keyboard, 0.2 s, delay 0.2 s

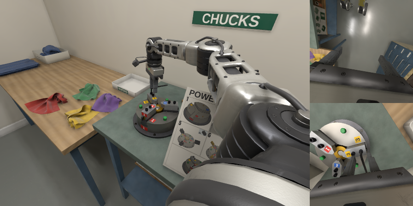R -7 358 627, -3 100 -1, -35 0 94, 34. L -366 52 -45, 0 100 0, -61 0 -80, 110. Base. Head -53 36. Camera 1359, 0 58 81, 100 0 0

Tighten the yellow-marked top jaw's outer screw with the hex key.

R> x34
